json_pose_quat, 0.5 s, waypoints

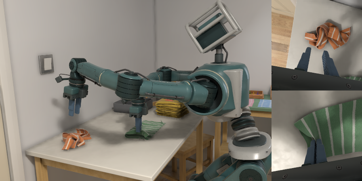R 374 150 815, 0 3 -100, 5 -100 -3, 2. L 579 365 940, 20 1 -98, 0 -100 -1, 29. Base. Camera -162 1244 1237, 44 -88 -19, -90 -44 -4
{"right": {"position": [0.374, 0.150, 0.815], "rotation": [0.013, -1.000, -0.026, -0.001], "gripper": 0.002}, "left": {"position": [0.579, 0.365, 0.940], "rotation": [0.005, -0.995, 0.000, -0.098], "gripper": 0.029}, "base": [0.000, 0.000, 0.000]}

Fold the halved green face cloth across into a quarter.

{"right": {"position": [0.375, 0.131, 0.844], "rotation": [0.045, -0.999, -0.026, -0.002], "gripper": 0.000}}
